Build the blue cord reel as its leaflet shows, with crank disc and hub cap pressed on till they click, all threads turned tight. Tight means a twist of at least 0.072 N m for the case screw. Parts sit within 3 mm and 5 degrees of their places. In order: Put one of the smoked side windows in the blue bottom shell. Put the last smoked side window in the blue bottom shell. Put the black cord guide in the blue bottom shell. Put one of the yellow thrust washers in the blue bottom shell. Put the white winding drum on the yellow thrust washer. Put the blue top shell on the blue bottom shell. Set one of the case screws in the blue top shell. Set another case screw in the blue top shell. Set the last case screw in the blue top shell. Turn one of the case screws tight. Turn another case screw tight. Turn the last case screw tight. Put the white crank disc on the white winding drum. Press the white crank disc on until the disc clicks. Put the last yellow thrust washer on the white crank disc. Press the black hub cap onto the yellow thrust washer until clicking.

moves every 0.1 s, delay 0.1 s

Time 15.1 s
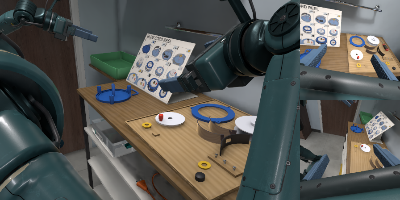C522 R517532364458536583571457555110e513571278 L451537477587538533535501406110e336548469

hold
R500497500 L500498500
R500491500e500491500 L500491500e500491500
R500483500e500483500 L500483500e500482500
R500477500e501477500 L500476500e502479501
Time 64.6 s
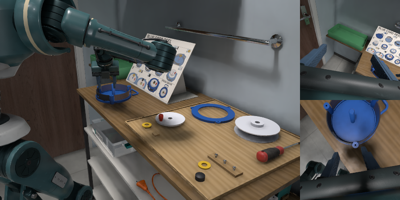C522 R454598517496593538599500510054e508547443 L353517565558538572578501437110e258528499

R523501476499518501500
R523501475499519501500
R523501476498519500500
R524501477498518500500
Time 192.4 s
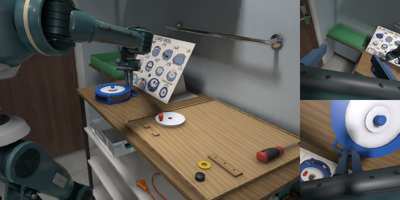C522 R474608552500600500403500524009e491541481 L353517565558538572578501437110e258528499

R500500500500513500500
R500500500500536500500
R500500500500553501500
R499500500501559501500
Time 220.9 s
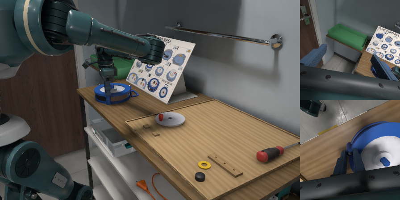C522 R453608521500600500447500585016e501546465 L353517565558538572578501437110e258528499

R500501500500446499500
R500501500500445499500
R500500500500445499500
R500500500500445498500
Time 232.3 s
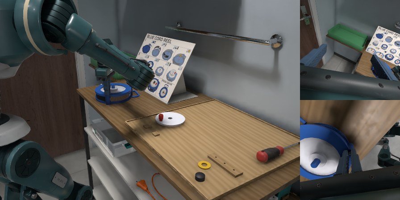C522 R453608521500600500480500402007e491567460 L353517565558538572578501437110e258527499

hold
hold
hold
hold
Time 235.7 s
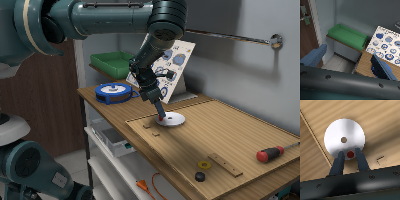C522 R512608469537592508522499402028e511516406 L353517565558538572578501437110e258527499

R499509500
hold
hold
R500500500500500500472
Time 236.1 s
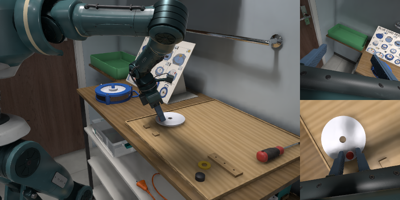C522 R512611469537592508522499402028e511519407 L353517565558538572578501437110e258527499

hold
hold
hold
R500499500
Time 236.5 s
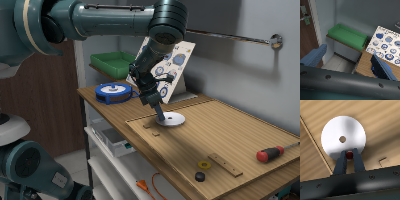C522 R512611469537592508522499402016e511519407 L353517565558538572578501437110e258527499

R500495500
R500489500
R501482500
R501478500
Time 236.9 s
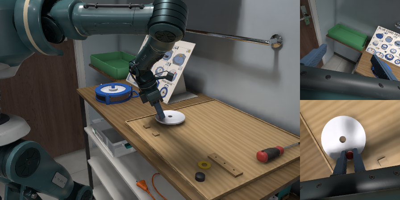C522 R512608469537592508522499402016e511517406 L353517565558538572578501437110e258527499

R500480500
R500485500
R500491500
hold
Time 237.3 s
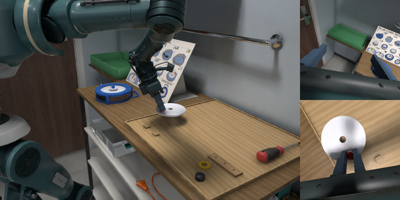C522 R512601469537592508522499402016e510512404 L353517565558538572578501437110e258527499

R500500500
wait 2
R497495505501495499500
R493489510501490499500
R489486515500486500500
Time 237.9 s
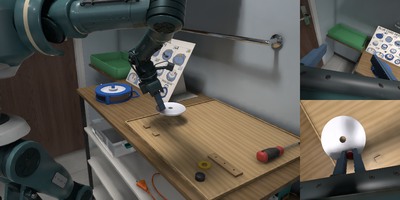C522 R512600470537592509525500403016e509512403 L353517565558538572578501437110e258527499

R486486519500483500500
R482489523500482500500
R479491527501482500500
R476494531501482500500
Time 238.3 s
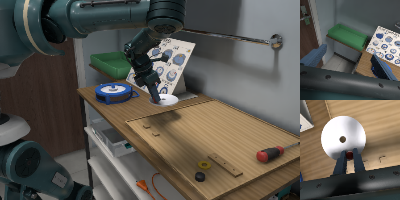C522 R506595477534592517546500411016e510513404 L353517565558538572578501437110e258527499

R474495533501482500500
R475497533501483499500
R476499531500483499500
R476500530500482500500
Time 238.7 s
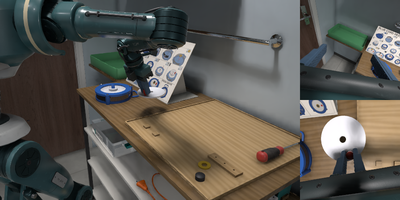C522 R496593490528592526568500426016e512524412 L353517565558538572578501437110e258527499

R476499529501482500500
R476499529501482500500
R476499529501482500500
R476499530500481500500
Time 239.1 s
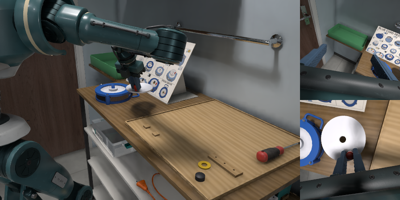C522 R485593503520592533585500447016e512536421 L353517565558538572578501437110e258527499

R476499529500482499500
R475499529501482499500
R475500528501482500500
R475500528500481500500
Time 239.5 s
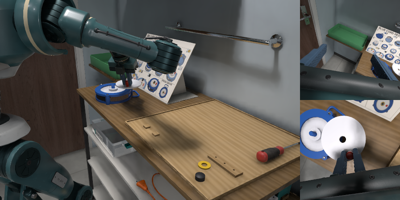C522 R475593515511592537596500471016e510545433 L353517565558538572578501437110e258527499

R476500528500482500500e493509530
R476500528501483500500
R477502527501484500500
R482506521500489500500
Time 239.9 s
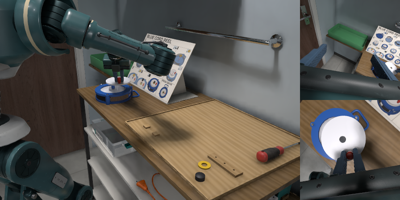C522 R463593529499592538600501501016e505551449 L353517565558538572578501437110e258528499

R488508515
R494505508
hold
R500500500
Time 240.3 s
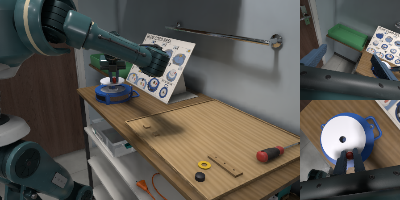C522 R459596534496592538600501508016e503553453 L353517565558538572578501437110e258528499

hold
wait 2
R501503499499500500500
R502507498498500500500
R502509499
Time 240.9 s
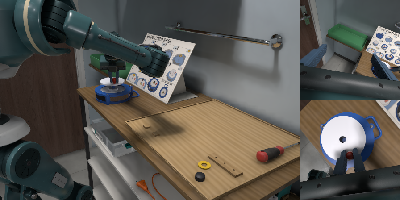C522 R459597534496593537600501507016e503553453 L353517565558538572578501437110e258528499

R500509500
R500510500
R500511499
R500510499
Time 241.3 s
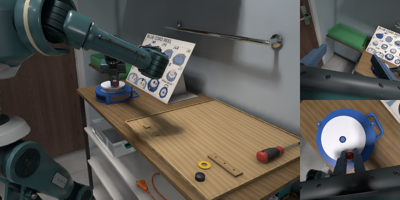C522 R460601534496593536600501507016e503554453 L353517565558538572578501437110e258528499

R499508500
hold
R500501500
hold
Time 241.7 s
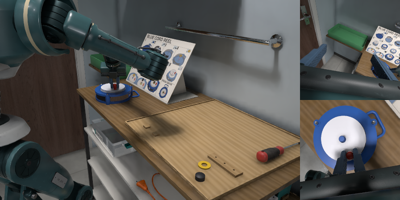C522 R460603534496593536600501507016e502556452 L353517565558538572578501437110e258528499

hold
R500501500500500500515
hold
hold
hold
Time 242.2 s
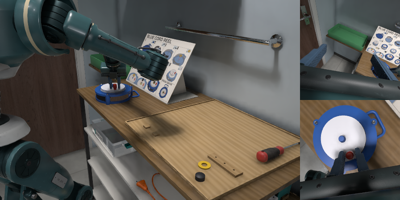C522 R460604534496593536600501507030e502556452 L353517565558538572578501437110e258528499

hold
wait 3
R500492500
R500484501500500499494
R500479503501500499500
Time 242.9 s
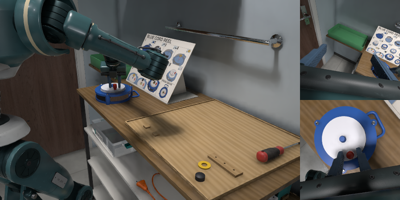C522 R459602534496593537600501507031e502555452 L353517565558538572578501437110e258528499

R498480506
R495486515
R492494525501500500500
R492503525
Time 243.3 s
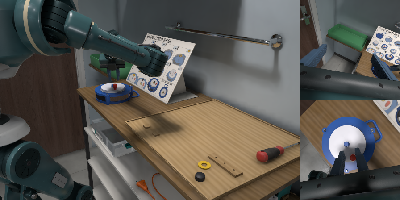C522 R458595538497593537600500507025e502553456 L353517565558538572578501437110e258528499

R493510519
R496519510
R499525503
R500523500501500499500
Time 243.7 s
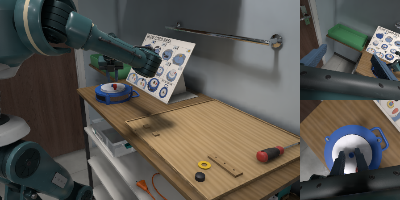C522 R456600545497593538600500507025e497556463 L353517565558538572578501437110e258528499

R500516500
R500513500
R500514499
R500518499
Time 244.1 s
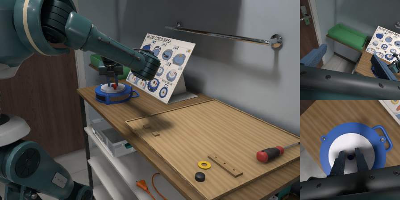C522 R456605545498592540600499507025e496559461 L353517564558538572578501437110e258528499

R500522499
hold
hold
hold
R500513499
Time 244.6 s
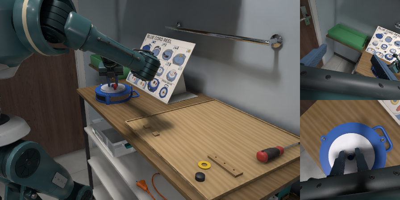C522 R456605545498591541600499507025e496559461 L353517564558537572578501437110e258528499

R500503499
R500488499
R500474499499500500506
R503470494
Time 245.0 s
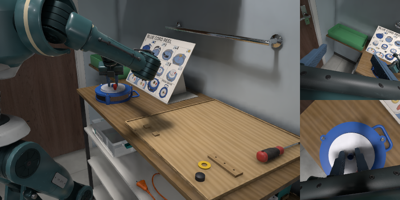C522 R456604545497592538600500507025e496558462 L353517565558538572578501437110e258528499

R505479488
R507490480
R509498475
R507510478
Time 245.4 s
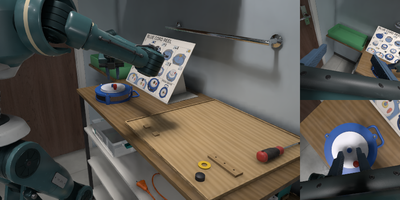C522 R458595539498592539600499507031e501554456 L353517565558538572578501437110e258528499

R504519487
R501522495
R500519499
R500512500500500501500
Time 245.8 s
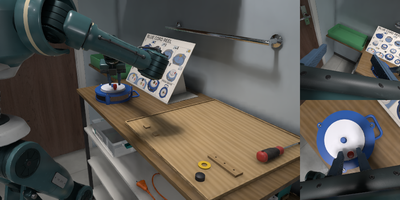C522 R460601534498592538600499507031e502555452 L353517565558538572578501437110e258528499

hold
hold
hold
R500500500500500500469
